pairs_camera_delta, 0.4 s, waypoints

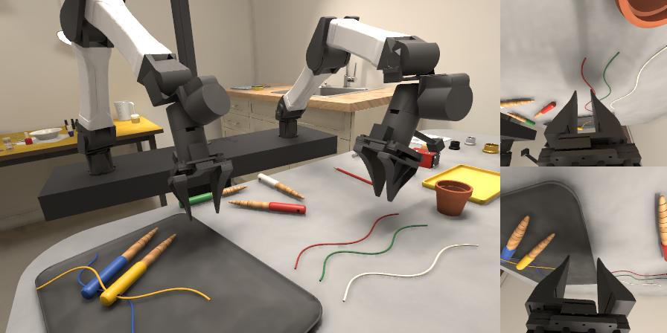R -89 85 539, 25 96 -8, 91 -21 36, 49. L 264 53 554, -33 94 11, 49 27 -83, 24. Camera 312, -6 -94 -34

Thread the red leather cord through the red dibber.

R: position x=+59 y=-26 z=+50 rotation rx=-3.7 ry=-24.8 rz=-10.7 | L: position x=+0 y=+0 z=+0 rotation rx=+0.0 ry=+0.0 rz=+0.0 grip=-1
